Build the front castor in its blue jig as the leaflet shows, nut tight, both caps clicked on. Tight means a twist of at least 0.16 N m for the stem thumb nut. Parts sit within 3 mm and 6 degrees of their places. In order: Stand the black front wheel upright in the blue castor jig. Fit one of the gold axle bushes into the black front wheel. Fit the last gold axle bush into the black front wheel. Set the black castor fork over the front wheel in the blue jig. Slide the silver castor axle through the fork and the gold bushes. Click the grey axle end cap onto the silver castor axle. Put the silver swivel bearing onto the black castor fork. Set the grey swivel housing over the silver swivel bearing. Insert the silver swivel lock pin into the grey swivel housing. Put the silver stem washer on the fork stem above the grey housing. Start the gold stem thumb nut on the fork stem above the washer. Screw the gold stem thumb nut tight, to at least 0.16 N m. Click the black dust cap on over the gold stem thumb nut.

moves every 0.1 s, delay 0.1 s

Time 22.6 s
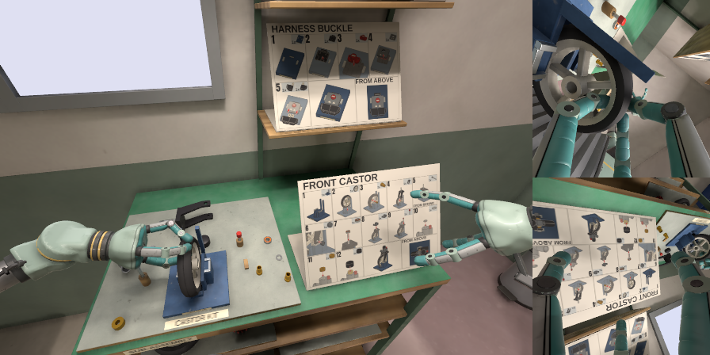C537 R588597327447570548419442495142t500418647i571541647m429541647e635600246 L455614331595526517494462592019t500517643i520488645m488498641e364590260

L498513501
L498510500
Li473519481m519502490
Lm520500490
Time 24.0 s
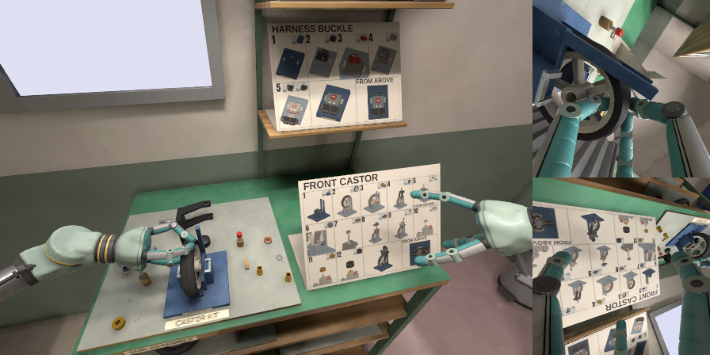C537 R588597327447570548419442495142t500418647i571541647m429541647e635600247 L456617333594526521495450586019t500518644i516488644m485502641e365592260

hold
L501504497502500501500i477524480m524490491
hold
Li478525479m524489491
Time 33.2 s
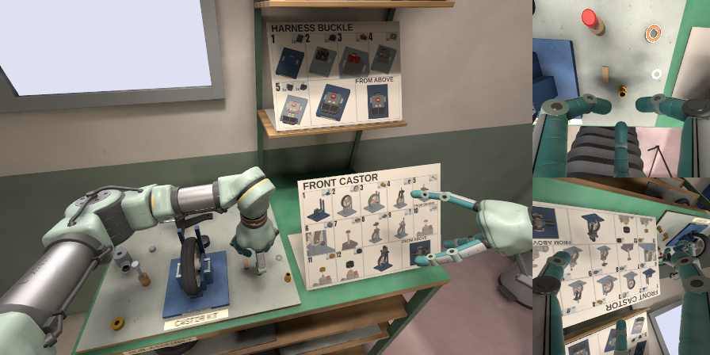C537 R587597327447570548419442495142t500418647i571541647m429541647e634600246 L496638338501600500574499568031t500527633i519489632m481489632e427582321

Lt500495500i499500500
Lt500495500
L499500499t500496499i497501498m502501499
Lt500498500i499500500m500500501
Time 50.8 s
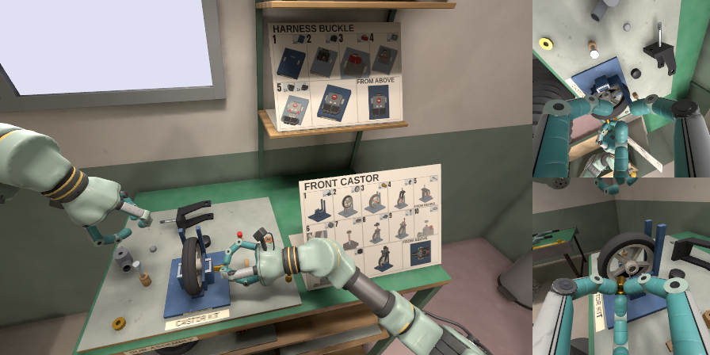C537 R475627326404526506518548586011t500486632i512505632m487506632e585628280 L430599334530592526462486592026t500521632i518490632m482490632e367576275

R490504510551490497500
R489504509550490497500
R489504509548490497500
R489504508544491497500
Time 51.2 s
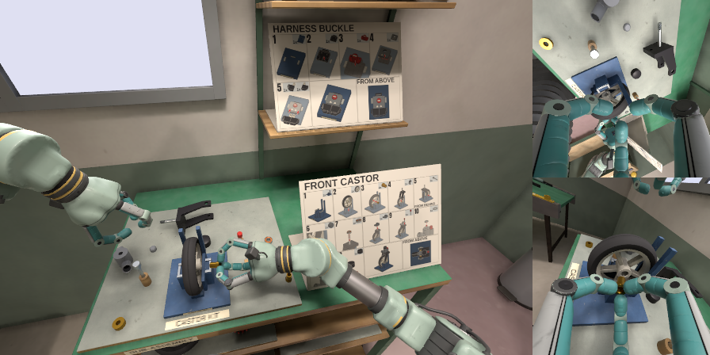C537 R471629330404525509509497600011t500486632i512505632m487506632e584626283 L430599334530592526462486592026t500521632i518490632m482490632e367576275

R488507506534493498500
R486510505523496499500
R487510502512498499500
hold
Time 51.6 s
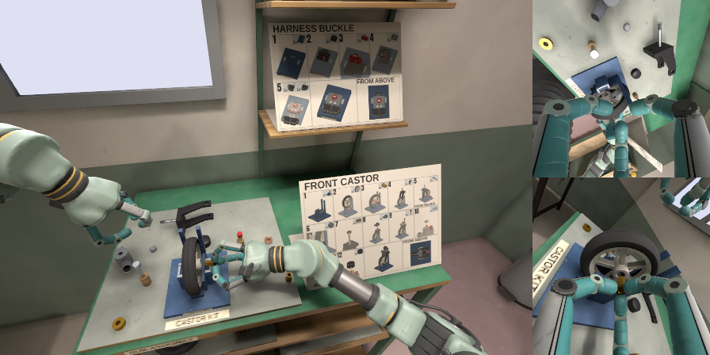C537 R467632332404524511503468595011t500486632i512505632m487506632e581626284 L430599334530592526462486592026t500521632i518490632m482490632e367576275

hold
R499500499501500500500
Ri496498497m505494496 L501498498
hold
R501498499
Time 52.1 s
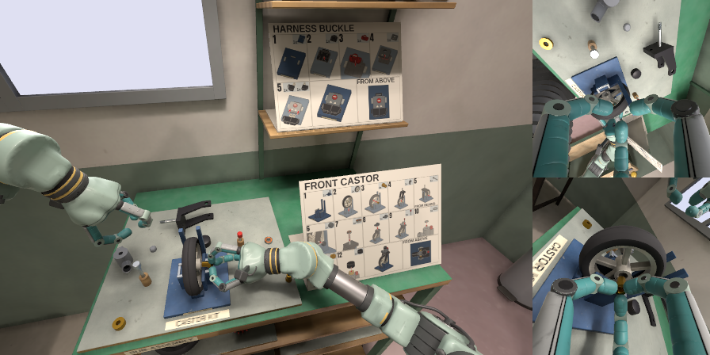C537 R466633332404524511502466594011t500486632i512505632m487506632e580627285 L430599334530592526462486592026t500521632i518490632m482490632e367576275

hold
hold
R500498500
R499497501499499500500
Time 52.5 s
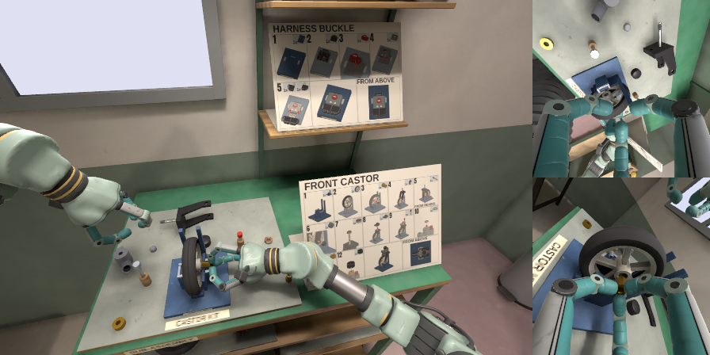C537 R466633332404524511502466594011t500486632i512506632m486505632e580627285 L430599334530592526462486592026t500521632i518490632m482489632e367576275

R498497501
R498497500
R498497498
R499497497i495497497m507497496
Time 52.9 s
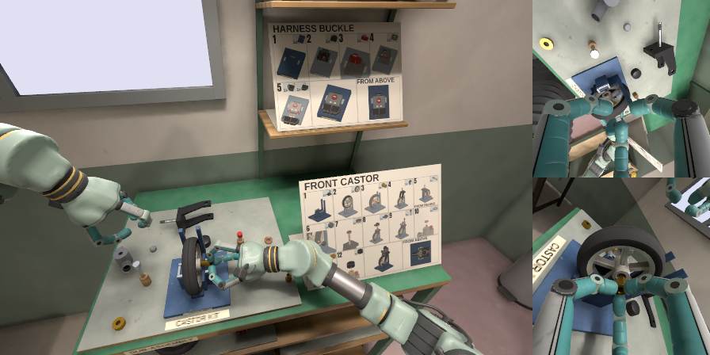C537 R465633333404524510502467594011t500486632i512506632m486505632e579626286 L430599334530592526462486592026t500521632i518490632m482489632e367576275

R500497496500499500500
R500497496501498501500
R500497496501497502500e502493507
R500498498500497502500e506486513 L501499499
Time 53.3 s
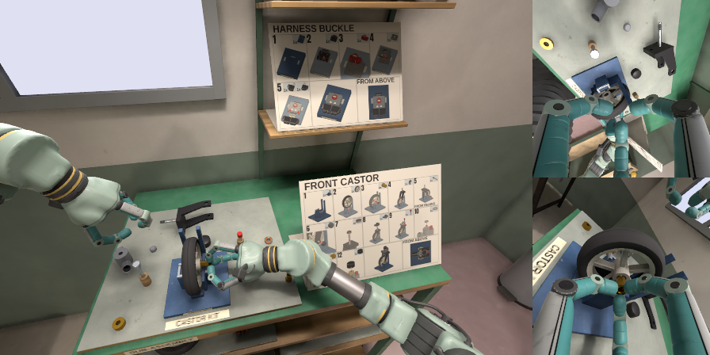C537 R465632332403524509501467594011t500486632i512506632m487505633e579626286 L430599334530592526462486592026t500521632i518490632m482490632e367576275

R501499499e507485514
Re504489510
R501499499500499501500
R501499499t500503498i497498498m505498497
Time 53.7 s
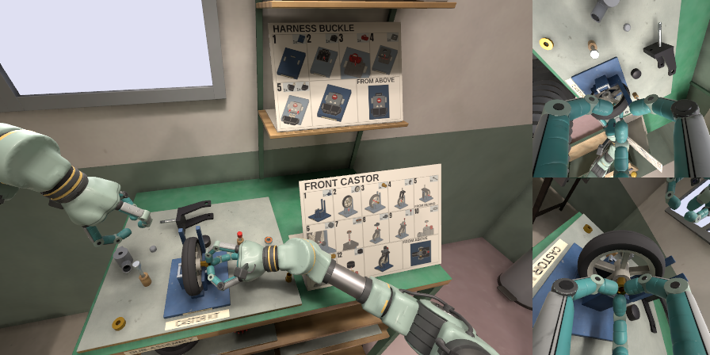C537 R465632332403523507499467594011t500486632i512506633m487505633e581622289 L430599334530592526462486592026t500521632i518490632m482490632e367576275

hold
hold
hold
hold
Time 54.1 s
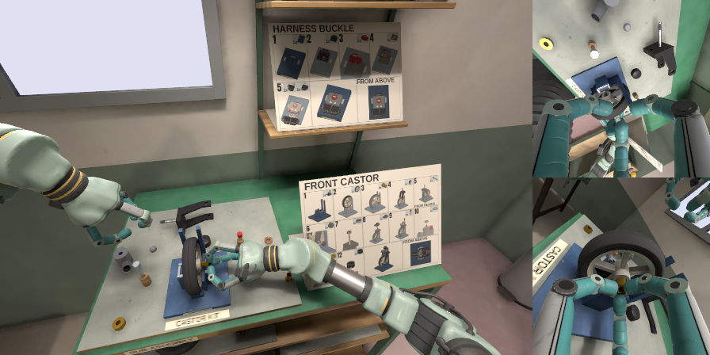C537 R465632332403522506499467594011t500486632i512506632m487505633e581622289 L430599334530592526462486592026t500521632i518490632m482490632e367576275

R503498500498503498500
R506498501493505497500
R510495501483507498500
R512493500473508500500m506499497
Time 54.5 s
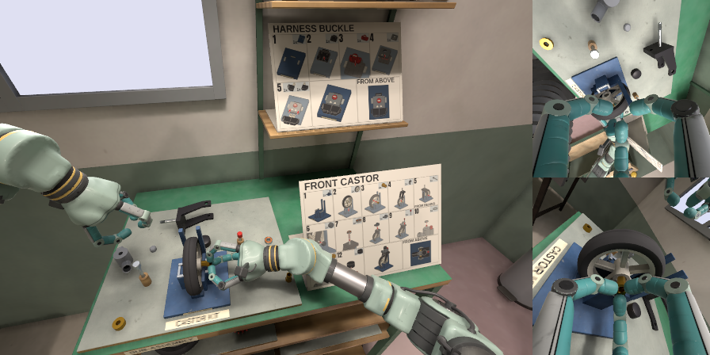C537 R466632332403524509502473596011t500486632i512506633m487505633e582621290 L430599334530592526462486592026t500521632i518490632m482490632e367576275

R511493499462509502500
R507495499456509503500
R504497499451509504500i496497497m506498496
R502499499450510504500i495496496
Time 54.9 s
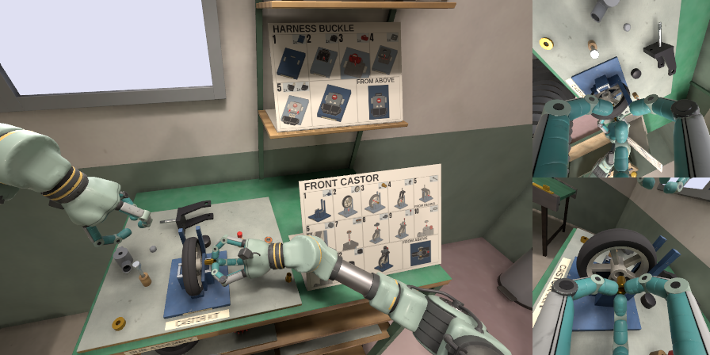C537 R468631333404525507511515598011t500487632i513506633m487506633e584620289 L430599334530592526462486592026t500521632i518490632m482490632e367576275

R501499499449510504500t500504497m507497495
R501499499449510504500i494496495
R501499499449510504500
R501499499449510504500
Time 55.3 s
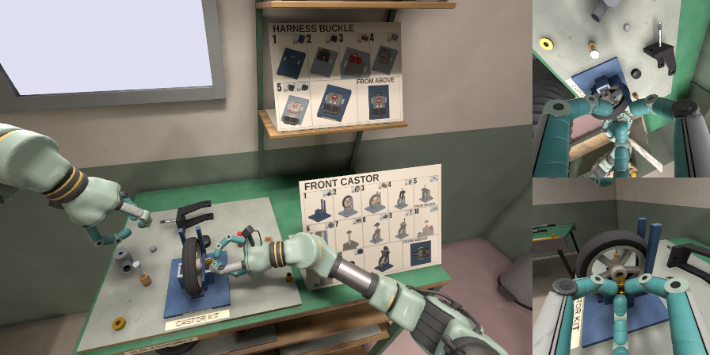C537 R468631333403524504519563575011t500486632i513506633m487506633e583621289 L430599334530592526462486592026t500521632i518490632m482489632e367576275

R501499499448510504500
R501499499448510504500
R500500499449510504500
R498501498451509503500
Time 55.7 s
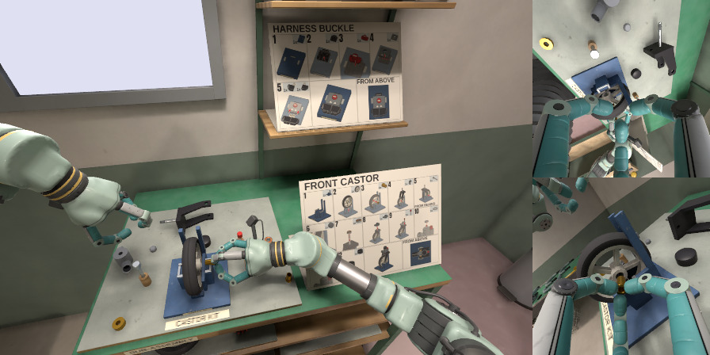C537 R468631333402521502521594529011t500486632i513506633m487506633e582622288 L430599334530592526462486592026t500521632i518490632m482490632e367576275

R495503499456508503500
R493505499464507503500
R494505499475505502500
hold
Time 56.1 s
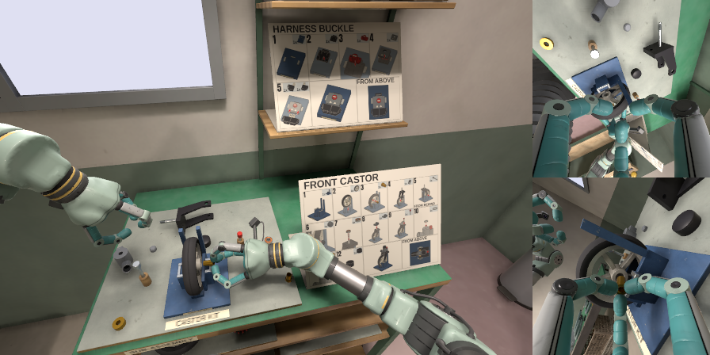C537 R466633333402518501518597487011t500486632i513506632m487506633e580624288 L430599334530592526462486592026t500521632i518490632m482490632e367576275

Rt500502499i496497497m506499497
hold
hold
hold
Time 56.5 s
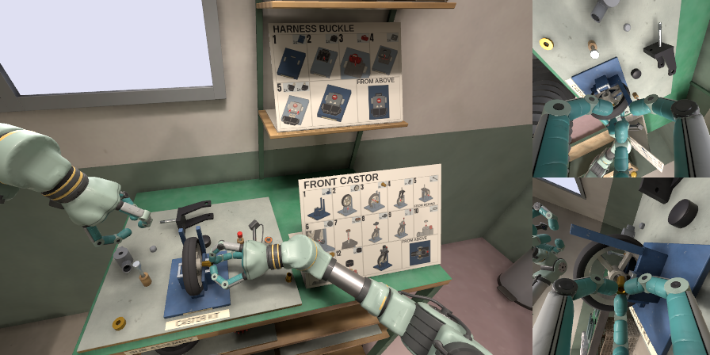C537 R466633333402518501518597481011t500486632i513506632m488507633e579624288 L430599334530592526462486592026t500521632i518490632m482490632e367576275

R499498498501502500500
R498498497501504500500
R497497497
R498497497
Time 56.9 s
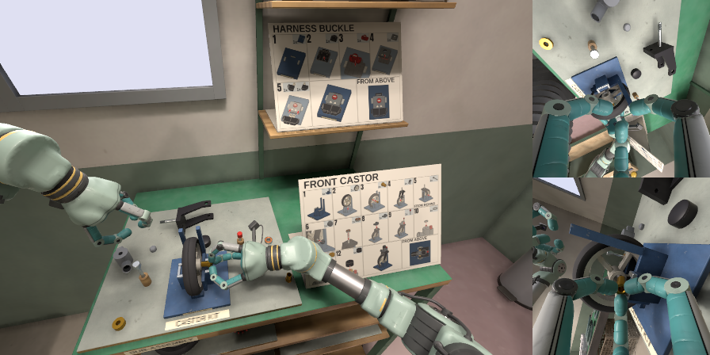C537 R465633332402518504517597481011t500486632i513506632m488507633e580624287 L430599334530592526462486592026t500521632i518490632m482490632e367576275

R499497497
R499497496
R500497496
R500497496500499501500
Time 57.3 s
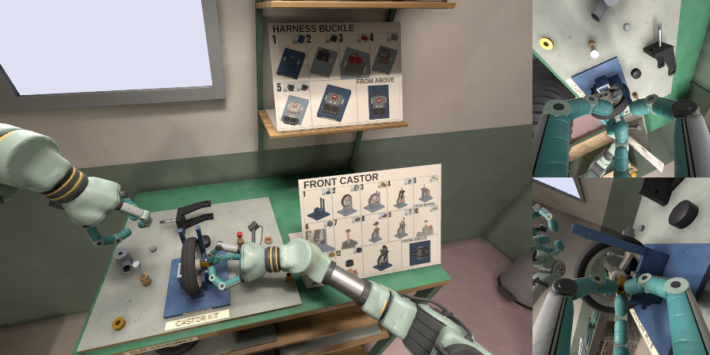C537 R465633332402518505517597481011t500486632i513506632m488507633e580624287 L429599334530592526462486592026t500521632i518490632m482490632e367576275

R500498497500498501500t500503498i495498497m505497496
R499498498i496499498m504497497
R499498498m504497496
R498498498i495499498
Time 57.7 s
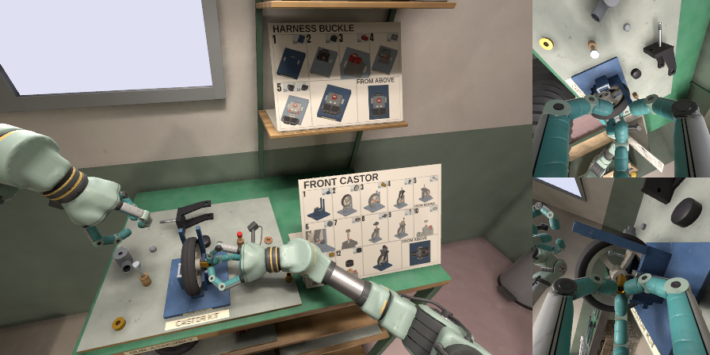C537 R465632331402518503517597482011t500486632i513506632m488507633e579625287 L429599334530592526462486592026t500521632i518490632m482489632e367576275

R497499498i495498497m505496495
Rt500504497i494498496m506496495
R497500499t500505497
Rt500504498i495498498m505496496
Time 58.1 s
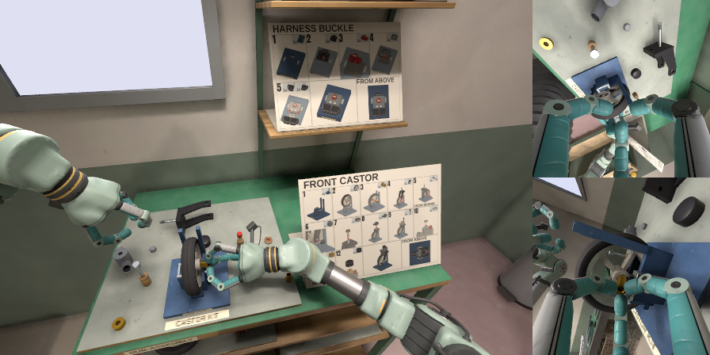C537 R464632331402517503517597482012t500486632i512506632m488507632e579625287 L429599334530592526462486592026t500521632i518490632m482489632e367576275

Ri494498497
R498499499i494497497m506496495
Rt500505497
R498499499t500505498
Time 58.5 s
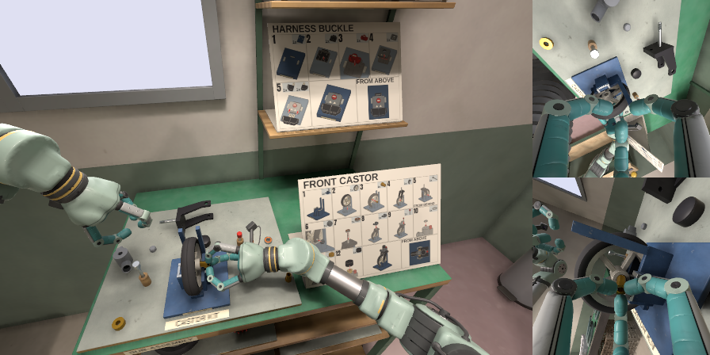C537 R464632332402517503517597482012t500486632i512506632m488507632e578625287 L429599334530592526462486592026t500521632i518490632m482489632e366576275

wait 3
R498499500
R498500501
hold
R497500501
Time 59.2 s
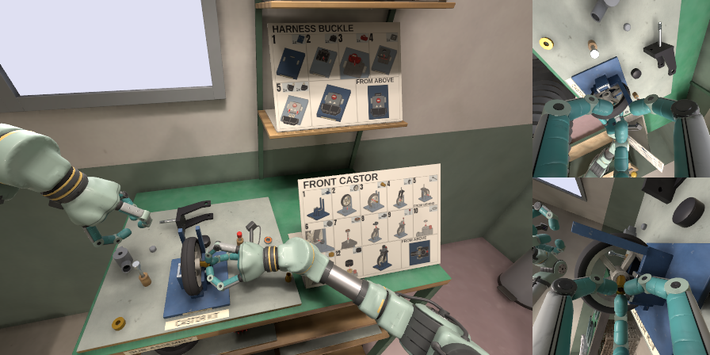C537 R464632332402517503516597482012t500485632i512506632m488507632e578625288 L429599334530592526462486592026t500521632i518490632m482489632e366576275

hold
hold
hold
R500498499
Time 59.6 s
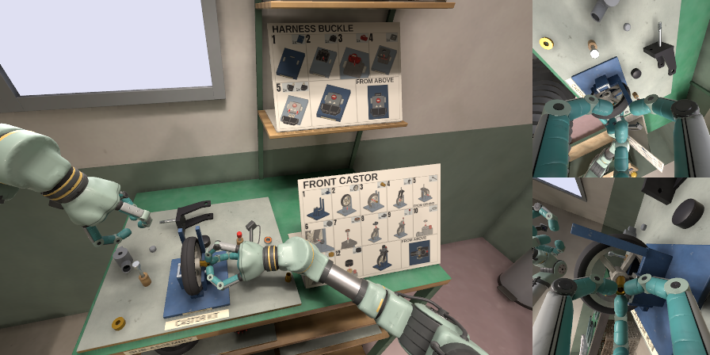C537 R464632332402517503516597482012t500486632i512506632m488507632e577625288 L429599334530592526462486592026t500521632i518490632m482490632e366576275

Rm506495496
hold
hold
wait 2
R500499499
